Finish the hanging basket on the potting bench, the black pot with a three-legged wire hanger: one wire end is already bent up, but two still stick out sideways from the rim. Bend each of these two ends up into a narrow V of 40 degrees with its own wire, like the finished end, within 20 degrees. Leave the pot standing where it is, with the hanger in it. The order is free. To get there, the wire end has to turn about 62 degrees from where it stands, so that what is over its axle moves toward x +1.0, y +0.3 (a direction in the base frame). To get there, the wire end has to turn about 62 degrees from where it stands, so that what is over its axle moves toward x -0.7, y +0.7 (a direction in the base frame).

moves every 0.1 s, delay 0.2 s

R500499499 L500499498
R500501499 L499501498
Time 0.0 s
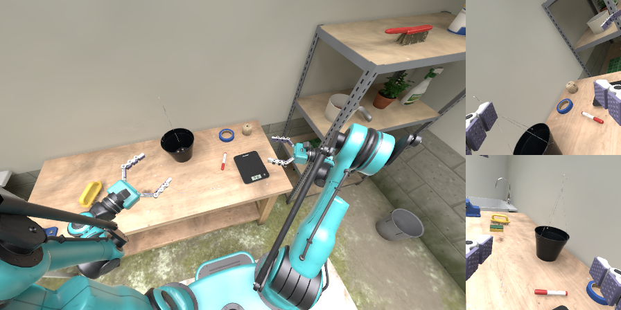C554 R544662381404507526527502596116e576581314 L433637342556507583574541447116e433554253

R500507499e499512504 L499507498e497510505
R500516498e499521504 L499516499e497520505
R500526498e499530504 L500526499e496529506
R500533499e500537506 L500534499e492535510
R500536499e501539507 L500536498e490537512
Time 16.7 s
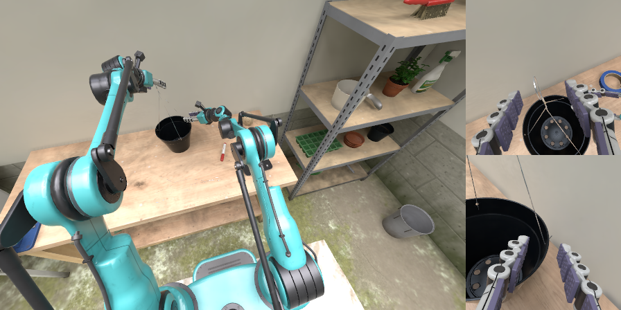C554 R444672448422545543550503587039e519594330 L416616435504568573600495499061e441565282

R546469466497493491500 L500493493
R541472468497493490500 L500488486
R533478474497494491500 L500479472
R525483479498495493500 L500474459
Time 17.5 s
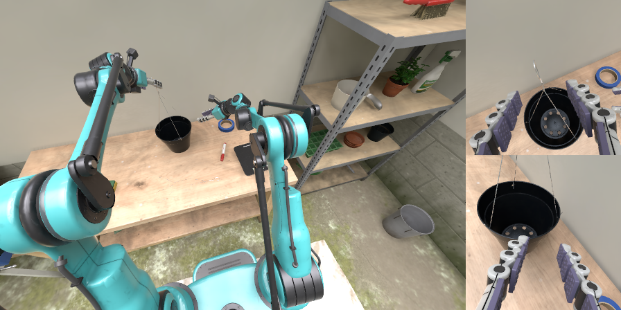C554 R464659433426558533541500591039e528575318 L416608423504568573600495499061e443559273

L502492458
L502495467
L502497479
hold
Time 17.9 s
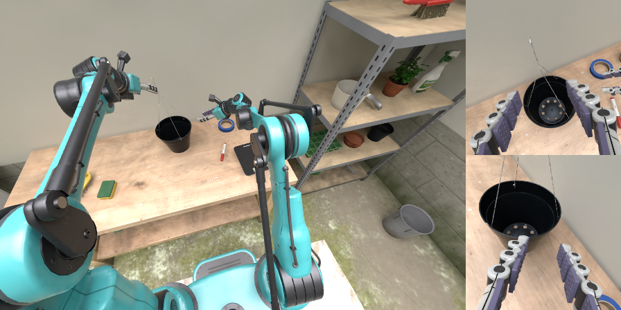C554 R464659433426559533540500592039e529575318 L416604408504568574600495499061e446553258

hold
L500499498
hold
hold
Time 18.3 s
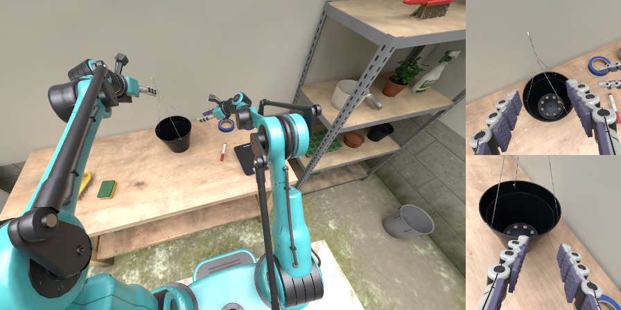C554 R464659433426559533540500592039e529575318 L417604404504568573600495499061e447551253

hold
hold
hold
hold
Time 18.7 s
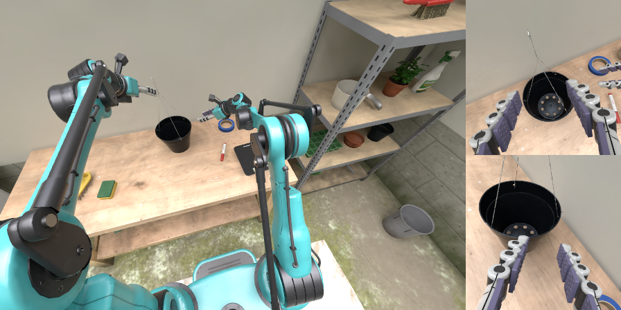C554 R464659433426559533540500592039e529575318 L416604404504568573600495499061e447551253

hold
hold
hold
hold
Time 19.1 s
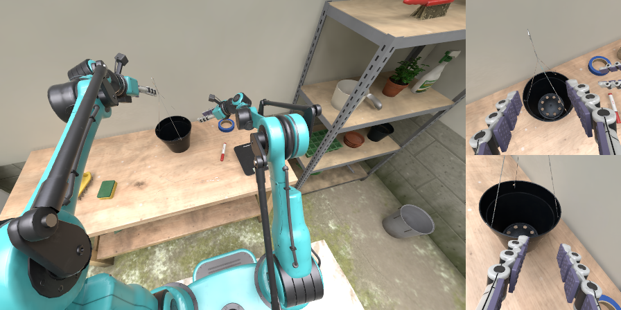C554 R464659433426559533540500592039e529575318 L416604404504568573600495499061e447551253

done
